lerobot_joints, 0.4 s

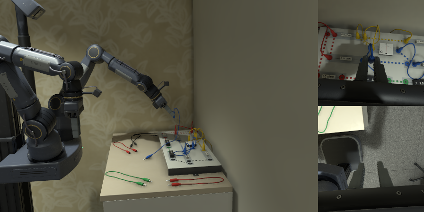R joints 11 -18 -13 115 -23 75 -18, 248 -391 1066, 0 0 -100, 0 -100 0, 25. L joints -19 40 -9 86 -49 25 47, 661 126 998, 64 0 -77, 0 -100 0, 11. Torso joints 511. Base. Camera 463 -1474 1371, 8 98 -20, 100 -9 -3
{"right_j1.pos": 10.8, "right_j2.pos": -17.6, "right_j3.pos": -12.8, "right_j4.pos": 115.3, "right_j5.pos": -23.1, "right_j6.pos": 74.6, "right_j7.pos": -18.4, "right_grip.pos": 23, "left_j1.pos": -18.9, "left_j2.pos": 40.3, "left_j3.pos": -8.5, "left_j4.pos": 86.0, "left_j5.pos": -49.4, "left_j6.pos": 25.3, "left_j7.pos": 47.2, "left_grip.pos": 10, "t1.pos": 511.3, "forward.pos": 0.0, "left.pos": 0.0, "turn_left.pos": 0.0}

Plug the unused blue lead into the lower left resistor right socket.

{"right_j1.pos": 10.8, "right_j2.pos": -17.6, "right_j3.pos": -12.8, "right_j4.pos": 115.3, "right_j5.pos": -23.1, "right_j6.pos": 74.6, "right_j7.pos": -18.5, "right_grip.pos": 23, "left_j1.pos": -15.7, "left_j2.pos": 50.8, "left_j3.pos": -14.7, "left_j4.pos": 83.3, "left_j5.pos": -52.0, "left_j6.pos": 13.5, "left_j7.pos": 50.5, "left_grip.pos": 0, "t1.pos": 511.3, "forward.pos": -0.1, "left.pos": 0.2, "turn_left.pos": 0.0}
